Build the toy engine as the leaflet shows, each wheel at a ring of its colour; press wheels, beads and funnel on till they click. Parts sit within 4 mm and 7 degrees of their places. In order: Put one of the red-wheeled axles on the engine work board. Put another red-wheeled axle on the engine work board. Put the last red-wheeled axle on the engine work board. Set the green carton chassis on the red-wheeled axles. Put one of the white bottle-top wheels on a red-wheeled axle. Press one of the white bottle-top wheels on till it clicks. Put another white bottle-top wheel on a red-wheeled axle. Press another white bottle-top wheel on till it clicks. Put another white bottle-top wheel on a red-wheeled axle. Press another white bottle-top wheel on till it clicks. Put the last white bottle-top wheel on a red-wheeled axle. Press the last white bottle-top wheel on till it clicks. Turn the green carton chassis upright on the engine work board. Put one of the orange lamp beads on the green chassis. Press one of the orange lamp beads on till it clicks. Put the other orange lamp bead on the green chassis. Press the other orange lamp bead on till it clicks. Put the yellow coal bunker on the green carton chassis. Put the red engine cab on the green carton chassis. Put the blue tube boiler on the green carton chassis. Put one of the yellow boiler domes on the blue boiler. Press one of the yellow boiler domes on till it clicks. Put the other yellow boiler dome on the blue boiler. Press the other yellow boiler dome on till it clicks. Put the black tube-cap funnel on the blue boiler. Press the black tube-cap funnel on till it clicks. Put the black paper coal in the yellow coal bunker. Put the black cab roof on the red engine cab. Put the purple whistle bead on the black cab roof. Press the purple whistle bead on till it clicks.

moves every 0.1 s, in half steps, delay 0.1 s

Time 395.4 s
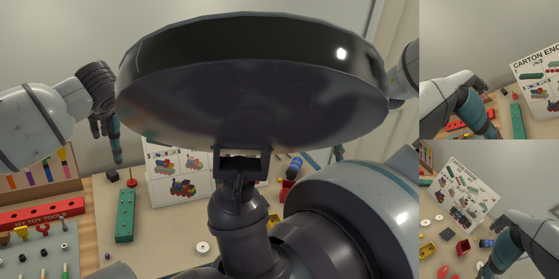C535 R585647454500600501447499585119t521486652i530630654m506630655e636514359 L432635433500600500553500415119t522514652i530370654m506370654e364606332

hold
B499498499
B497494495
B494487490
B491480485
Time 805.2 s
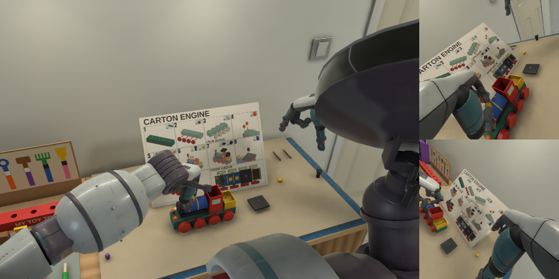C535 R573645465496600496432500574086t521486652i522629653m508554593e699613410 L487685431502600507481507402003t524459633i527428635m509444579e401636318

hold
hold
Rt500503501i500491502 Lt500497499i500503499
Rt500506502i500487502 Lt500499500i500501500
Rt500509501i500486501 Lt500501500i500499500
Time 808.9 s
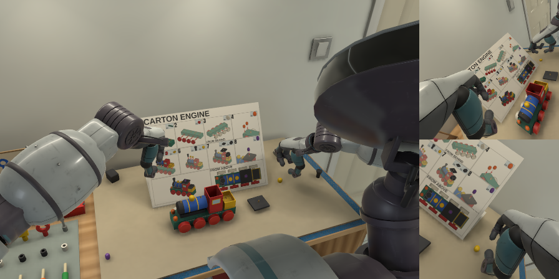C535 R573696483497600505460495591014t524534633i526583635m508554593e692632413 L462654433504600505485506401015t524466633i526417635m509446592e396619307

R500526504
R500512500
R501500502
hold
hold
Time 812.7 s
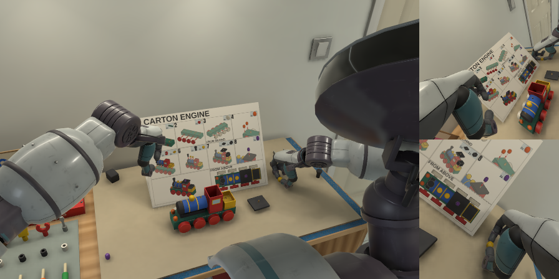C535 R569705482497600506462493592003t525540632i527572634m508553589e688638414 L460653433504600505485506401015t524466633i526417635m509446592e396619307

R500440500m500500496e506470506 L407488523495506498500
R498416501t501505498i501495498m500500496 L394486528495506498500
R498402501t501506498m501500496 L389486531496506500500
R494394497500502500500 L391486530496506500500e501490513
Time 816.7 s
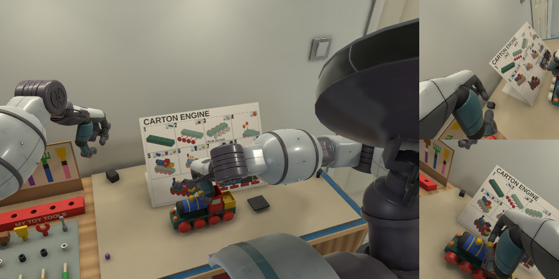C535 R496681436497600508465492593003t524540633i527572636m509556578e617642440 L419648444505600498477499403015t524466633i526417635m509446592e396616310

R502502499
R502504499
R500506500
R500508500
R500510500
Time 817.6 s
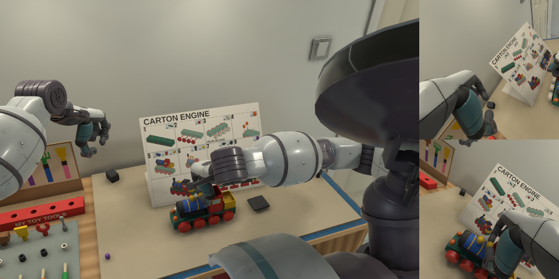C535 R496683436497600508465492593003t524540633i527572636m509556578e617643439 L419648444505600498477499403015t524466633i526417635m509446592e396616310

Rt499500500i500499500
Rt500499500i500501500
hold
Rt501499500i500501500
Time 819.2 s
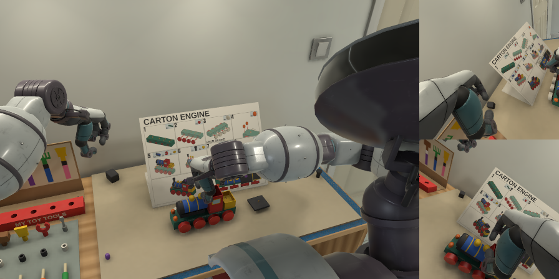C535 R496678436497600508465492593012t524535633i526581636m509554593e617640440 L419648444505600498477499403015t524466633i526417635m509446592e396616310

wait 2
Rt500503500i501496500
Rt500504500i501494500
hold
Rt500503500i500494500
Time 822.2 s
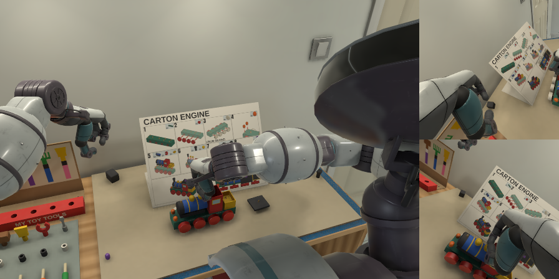C535 R496680436497600507465492593000t524549632i528563634m509555580e617641440 L419648444506600498477499403015t524466633i526417635m509446592e396616310

Rt503514493
hold
hold
Rt502511494i502491494m500499501
Rt501500497i500502498m500499506
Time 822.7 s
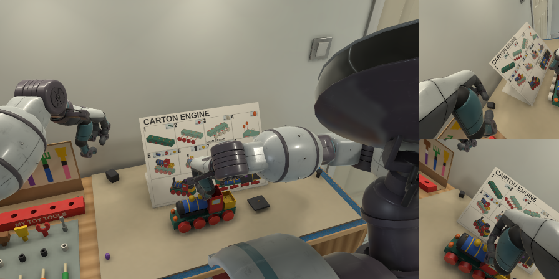C535 R496679436497600508465492593000t524550633i528563634m509556578e617640440 L419648444505600498477499403015t524466633i526417635m509446592e396616310

Rt501488502i499515501m500498512
Rt500484501i498519502m500500510
Ri498515502m500500509
Rt500493500
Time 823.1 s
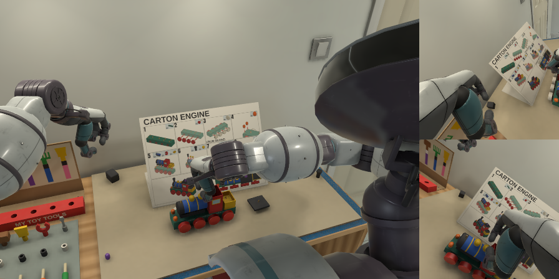C535 R496679436497600508465492593011t524536633i526581635m509555590e617640440 L419648444505600498477499403015t524466633i526417635m509446592e396616310

Ri500501500
Rt500501500
R500506500t500501500i500499500
R499516498
R499522498t500501500
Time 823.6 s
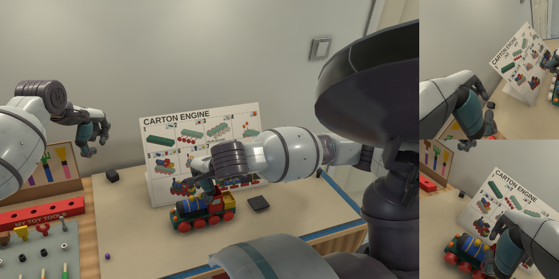C535 R496679436497600508465492593013t524535633i526582635m509555593e617641440 L419648444505600498477499403015t524466633i526417635m509446592e396616310

R500522500i500499500
R500516500
hold
hold
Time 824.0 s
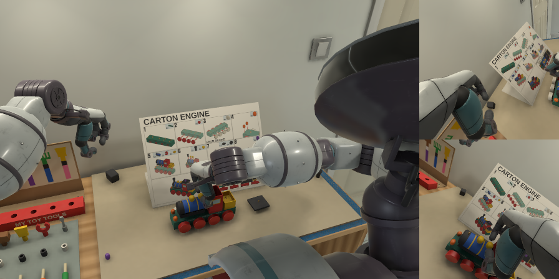C535 R496683436497600507465492593012t524536633i526581635m509555593e617643439 L419648444505600498477499403015t524466633i526417635m509446592e396616310

hold
Rt500502500i500496500
Rt500504500i500495500
Ri500495500
Rt500503500i501495500
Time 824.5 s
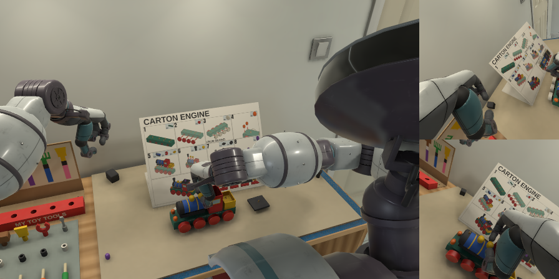C535 R496684436497600508465492593006t524539633i526576635m509555593e617643439 L419648444505600498477499403015t524466633i526417635m509446592e396616310

Rt500502500i501495500
Rt500503500i501495500
Rt500499499i500499499m500500499
Rt500502498i500498498m500500497
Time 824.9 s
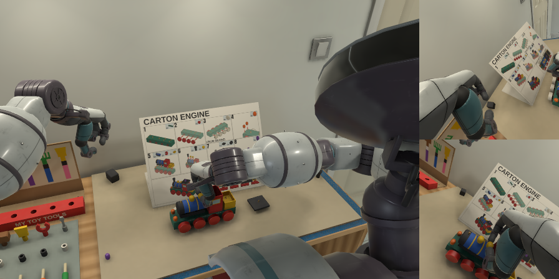C535 R496683436497600508465492593003t524540634i527573636m509555593e617643439 L419648444505600498477499403015t524466633i526417635m509446592e396616310

Rt501504497i501496497m500499496
Rm500499496
Rt501506498i501495498m500500496
Rm500500496
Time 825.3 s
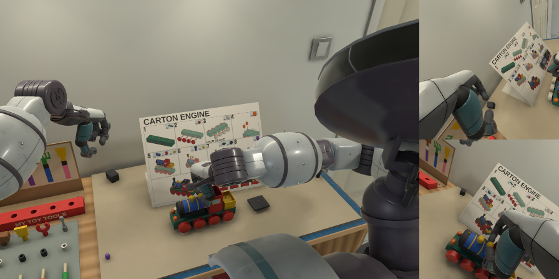C535 R496684436497600508465492593003t524540632i527572635m509554589e617643439 L419648444505600498477499403015t524466633i526417635m509446592e396616310

Rm500500496
Rm500500496
R500498500m500500496
R500494500
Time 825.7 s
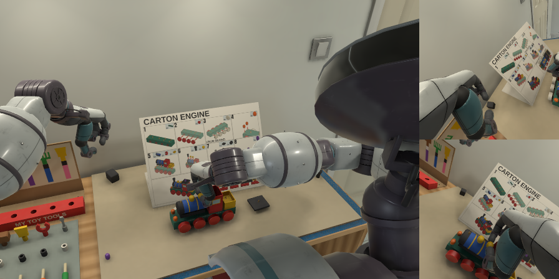C535 R496683436497600508465492593002t524540632i527573635m509554583e617643439 L419648444505600498477499403015t524466633i526417635m509446592e396616310

R500494500m500500497
R500496500
Rm500501498
hold
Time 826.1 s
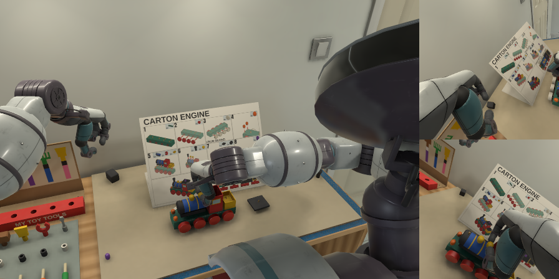C535 R496683436497600508465492593002t524540632i527573635m509554580e617643439 L419648444505600498477499403015t524466633i526417635m509446592e396616310

hold
R500504500
R500508500e498496501
hold
hold
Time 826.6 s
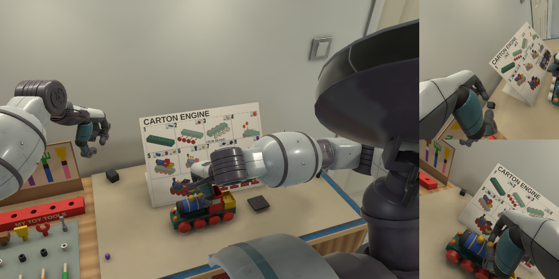C535 R496683435497600508465492593003t524540632i527573635m509555580e617643440 L419648444505600498477499403015t524466633i526417635m509446592e396616310

hold
Rt500502499i500497499
Rt500500499i500499500
Rt500499500i500501500
hold
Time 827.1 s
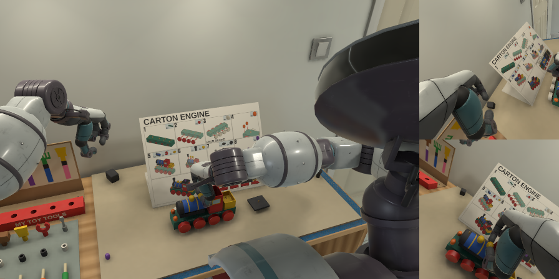C535 R496684436497600508465492593004t524539632i527573635m509555580e617642440 L419648444505600498477499403015t524466633i526417635m509446592e396616310

Rt500499500i500501500
Ri500501500
Rt500494501i499506500m500500501
Rt500492500i498512499m500499506
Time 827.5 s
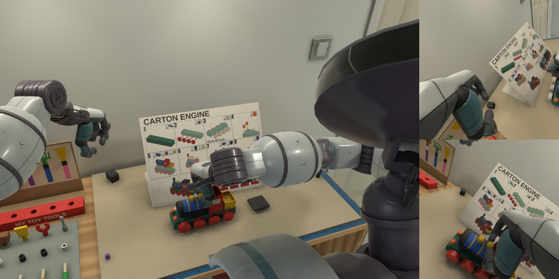C535 R496684436497600508465492593007t524537633i527575635m509555580e617642440 L419648444505600498477499403015t524466633i526417635m509446592e396616310

Ri499510500m500500507
Rt500497500i499505500m500500508
Rm500500507
Rm500500506
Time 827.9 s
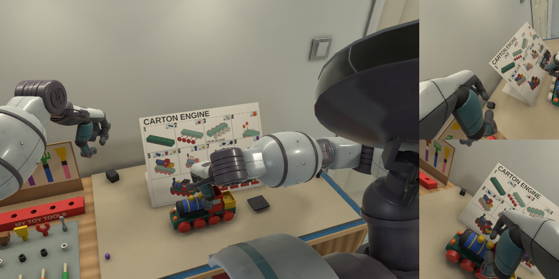C535 R496684436497600508465492593018t524531633i525585635m509555588e617642440 L419648444505600498477499403015t524466633i526417635m509446592e396616310

R500494500
R500482500
R504464502500502500500
R509444504
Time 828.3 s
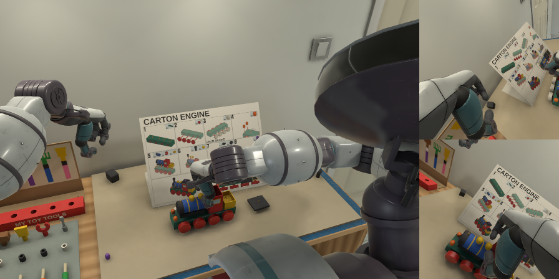C535 R496680436497600508466492594018t524531633i525585635m509555592e617641440 L419648444505600498477499403015t524466633i526417635m509446592e396616310

R525442511500508500500e512468509
R550458522500514500500e532476505
R574480534499520498500e557488500
R594500541499526498500e575498494
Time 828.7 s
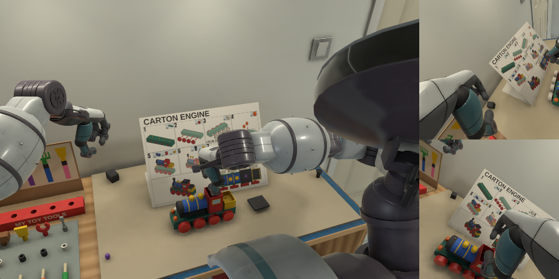C535 R506671440498600508474492596018t524531633i525585635m509555592e624636441 L419648444506600498477499403015t524466633i526417635m509446592e396616310

R604512545500528500500e583502488
R605516546500530500500e585504484
R603514547499530498500e584502482
R602514546499530498500e580500480
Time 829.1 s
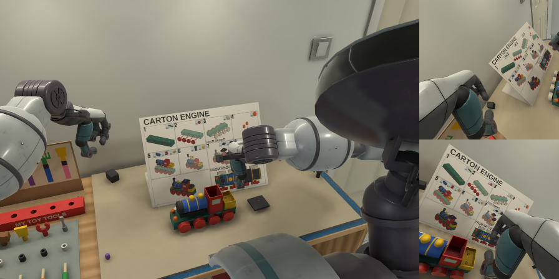C535 R528673450499600508496492600018t524531633i525585635m509555592e642637438 L419648444506600498477499403015t524466633i526417635m509446592e396616310

R602516546499530498500e581498477
R603514547499528498500e579496473
R605514546501528497500e578494472
R605514546501530497500e576494471
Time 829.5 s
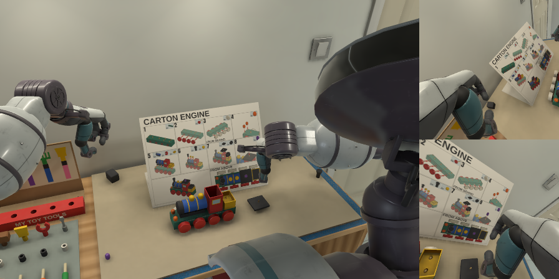C535 R547676458500600507514493599018t524531633i525585635m509555592e655637434 L419648444506600498477499403015t524466633i526417635m509446592e396616310

R602514546500530500500e572492468
R602514546500530500500e568494466
R605514546499528498500e565490465
R605516546499528498500e561488465
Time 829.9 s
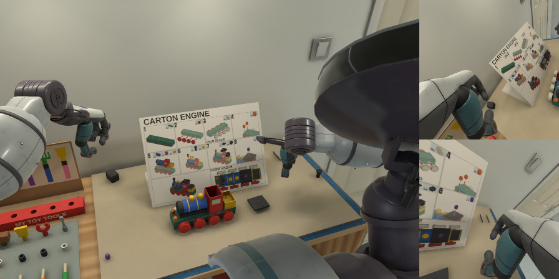C535 R572679469502600506537493593018t524531633i525585635m509555592e675635425 L419648444506600498477499403015t524466633i526417635m509446592e396616310

R603514547502530499500e555488467
R603514547502530499500e550488467
R602516546500528500500e547488466
R599518545500528500500e544488468
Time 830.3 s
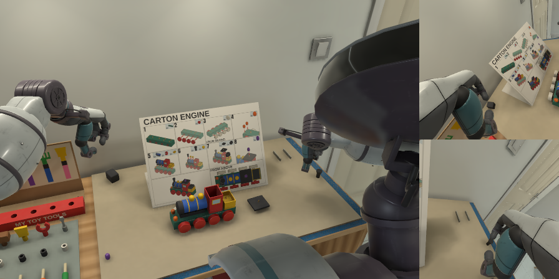C535 R595683478503600506556494583018t524531633i525585635m509555592e687632417 L419648444506600498477499403015t524466633i526417635m509446592e396616310

R586530538500524500500e534494474
R565548530501518497500e521504481
R539558517501512497500
R516556507
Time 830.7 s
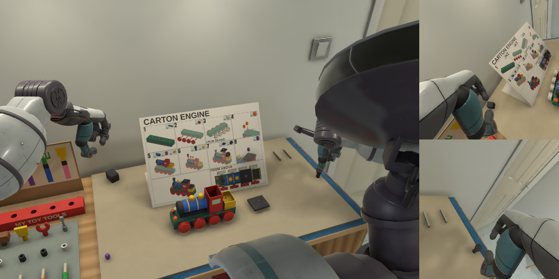C535 R609690484505600505567493574018t524531633i525585635m509555592e691632413 L419648444505600498477499403015t524466633i526417635m509446592e396617310

R503544501
R497522499
R499506498
hold
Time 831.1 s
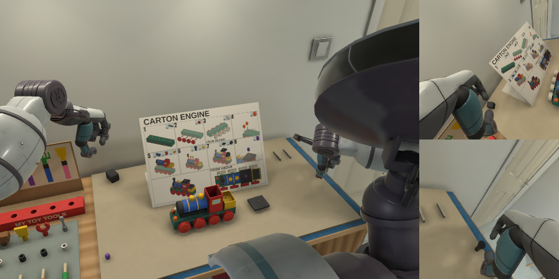C535 R609697485505600505568493573018t524531633i525585635m509555592e691635412 L419648444505600498477499403015t524466633i526417635m509446592e396616310

R500500500
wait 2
R498506501
R496512505
R491520508501498502500
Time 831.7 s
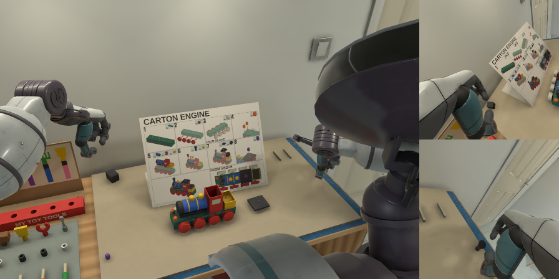C535 R609698485505600505568493573018t524531633i525585635m509555592e691635412 L419648444505600498477499403015t524466633i526417635m509446592e396616310

R487524510
R487526510
R489522509
R494516506
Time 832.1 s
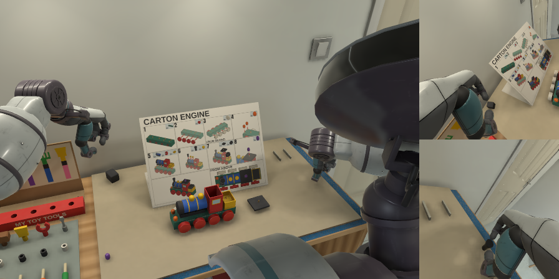C535 R607703487504600505567493574018t524531633i525585635m509555592e689638413 L419648444505600498477499403015t524466633i526417635m509446592e396616310

R498508504
R498504501
hold
hold
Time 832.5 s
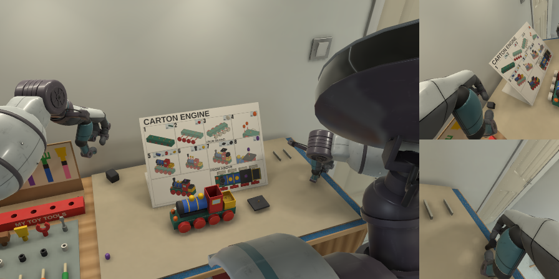C535 R606705488504600505567493574018t524531633i525585635m509555592e688639414 L419648444505600498477499403015t524466633i526417635m509446592e396616310

hold
Rt500503500i500497500
Rt500505500i501495500
hold
Ri501495500
Ri500495500
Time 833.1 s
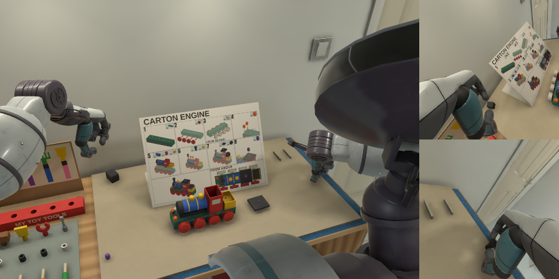C535 R606705488504600506567493574011t524536633i526579635m509555592e688639414 L419648444505600498477499403015t524466633i526417635m509446592e396616310

Rt500501500i500495500
Rt500502500i500495500
Rt500503500i501495500
Rt500504500i501495500
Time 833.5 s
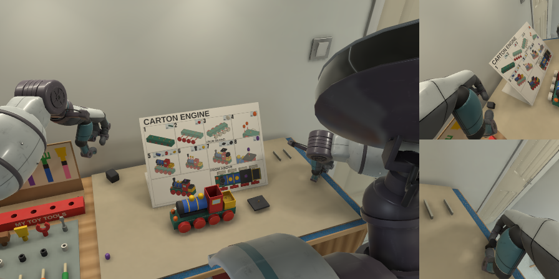C535 R606705488504600506567493574006t524538633i527574635m509555592e688639414 L419648444505600498477499403015t524466633i526417635m509446592e396616310

Rt500500499i500499500
Rt500502498i500498498m500500499
R500500500t501505498i501496497m500499496
R500494500t501506498i501495497
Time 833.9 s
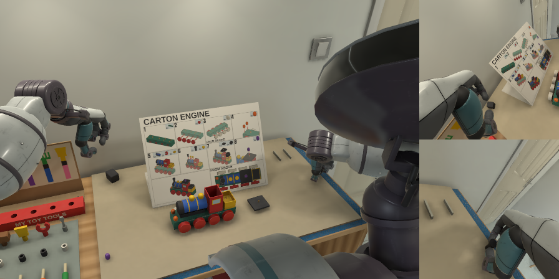C535 R606705488504600506567493574005t524538632i527572635m509555592e688639414 L419648444505600498477499403015t524466633i526417635m509446592e396616310

R500486500500498500500t501507498i501494498m500500496e502486503
R500468500500496500500m500500496
R500450500500492500500i501494498m500500496
R501428502498486501500t501507498m500500496
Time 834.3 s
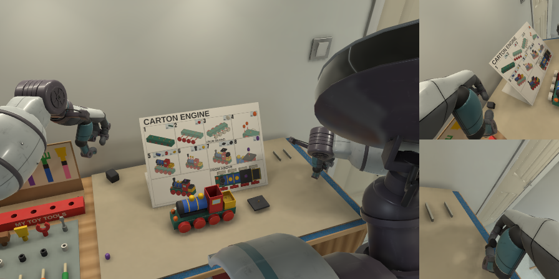C535 R606700488504600506565493575003t524539632i527572635m509554586e688637414 L419648444505600498477499403015t524466633i526417635m509446592e396616310

R500408500498482501500i501494497m500500496
R494400497500478500500e520456495
R482408489500476500500m500500496e513458499
R462424482500474500500
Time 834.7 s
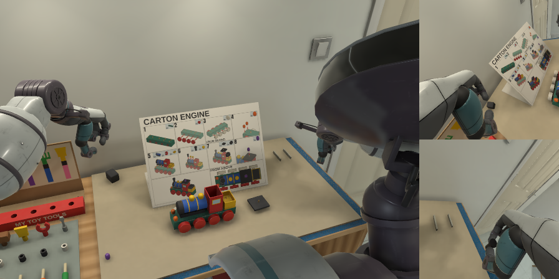C535 R605681487504600506554493584003t524539633i527572635m509554582e693629413 L419648444505600498477499403015t524466633i526417635m509446592e396616310

R442444475500474500500
R423466466500474500500m500502498
R408482456500476500500e460506532
R399492452500476500500e450510538
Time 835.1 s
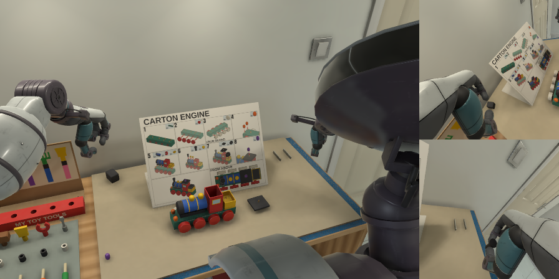C535 R592671481502600507537493593004t524539633i527572635m509555579e691626415 L419648444505600498477499403015t524466633i526417635m509446592e396617310

R395494449500474500500e444514539
R395496449498474501500e435518539
R395496449498474501500e432518538
R396496451498474501500e429514538
